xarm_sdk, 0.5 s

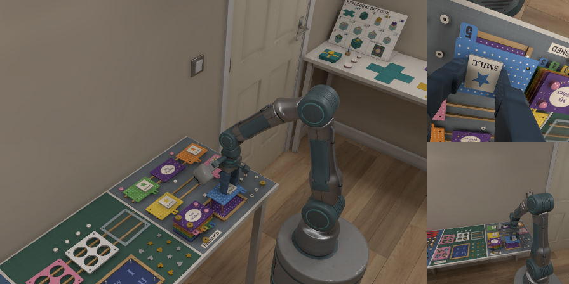R 412 -68 889, 4 7 -100, 35 93 9, 49. Base. Camera 90 1227 2148, 22 -76 -61, -95 -31 4
arm.set_servo_cartesian([412.0, -67.6, 889.3, 175.1, 0.7, 159.3])
arm.set_gripper_position(461)
base.move(0.0, 0.0, 0.0)

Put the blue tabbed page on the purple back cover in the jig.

arm.set_servo_cartesian([412.0, -67.9, 880.4, 175.1, 0.8, 159.3])
arm.set_gripper_position(435)
base.move(0.0, -0.2, 0.0)
